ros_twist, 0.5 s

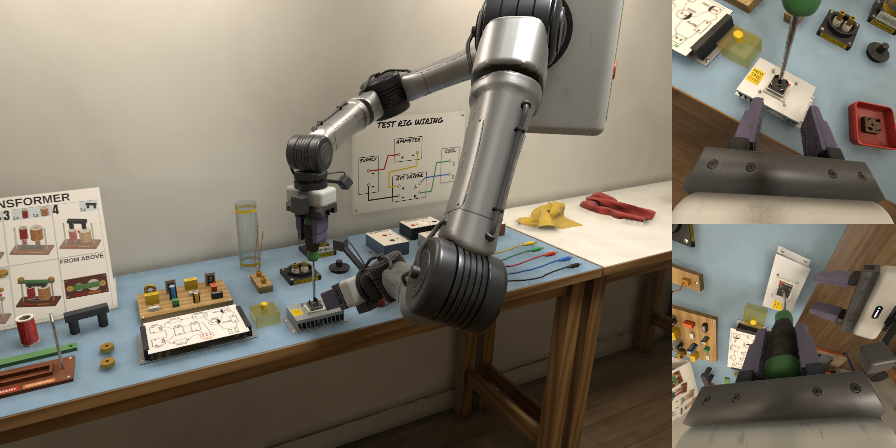R 432 143 1027, 0 0 -100, -98 18 0, 29. L 367 160 902, 80 -29 -53, -34 -94 0, 47. Base. Camera -58 1043 1398, 41 -85 -32, -90 -43 -2

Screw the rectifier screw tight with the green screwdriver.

right_twist: {linear: {x: 0.000, y: 0.004, z: 0.000}, angular: {x: -0.01, y: 0.00, z: -2.01}}
right_gripper: {position: 0.000}
left_twist: {linear: {x: 0.000, y: 0.000, z: 0.000}, angular: {x: 0.00, y: 0.00, z: 0.00}}
left_gripper: {position: 0.047}
cmd_vel: {linear: {x: 0.000, y: 0.000}, angular: {z: 0.000}}
